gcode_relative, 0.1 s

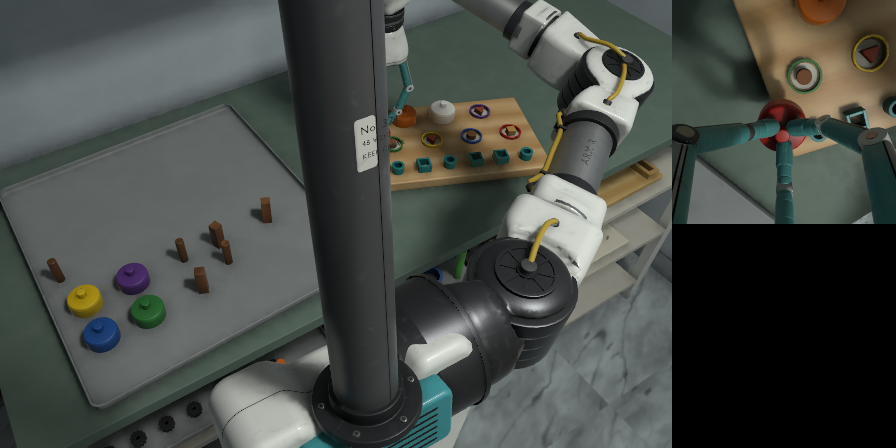R 592 -381 104, 0 0 -100, -94 -34 0, 8, tips 0 -11 199, 8 5 199, -10 6 199. Base. Camera -164 134 836, 59 -33 -74, -49 -87 0

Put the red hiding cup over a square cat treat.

G91 G1 X-5.4 Y-24.0 Z-0.1 A0.0 B0.0 C0.0 S0.0
